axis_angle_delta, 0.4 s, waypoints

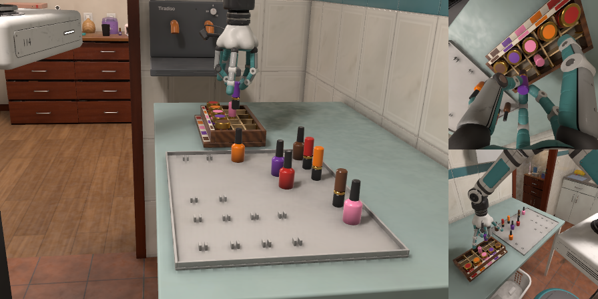R 501 383 149, 0 1 -100, 97 23 0, 17, tips 0 -15 147, 90 -29 145, 10 14 147, -10 14 146, -97 -31 142. Base. Camera 569 -847 394, -7 94 -33, 100 9 3

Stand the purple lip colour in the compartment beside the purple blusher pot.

position: 0.0 0.0 -5.4; rotation: -0.61 0.45 0.65 0.4; gripper: 0.2; thumb: 0.0 0.8 -0.5; index: 0.0 0.0 0.0; middle: -0.5 -0.7 -0.5; ring: 0.3 -0.5 -0.3; little: -0.2 -0.1 -0.2
base: 0.0 0.1 0.0
